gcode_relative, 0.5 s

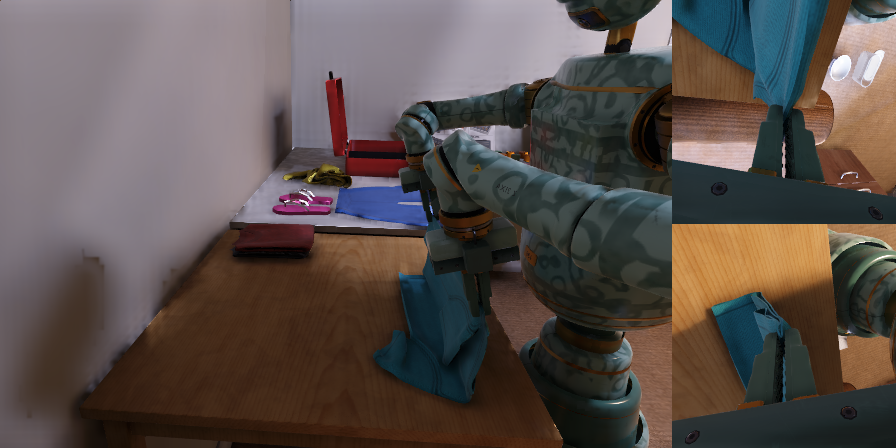R 335 -130 168, -26 0 -97, -97 -1 26, 5. L 329 262 169, -26 0 -97, -97 0 26, 5. Base. Camera 511 789 485, 5 -93 -35, -100 -6 2

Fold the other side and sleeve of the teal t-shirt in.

T1 G91 G1 X24.3 Y-0.2 Z-17.6 A-0.2 B3.2 C0.0 S6.7
T2 G91 G1 X23.4 Y0.5 Z-17.7 A-0.1 B3.5 C0.1 S6.2
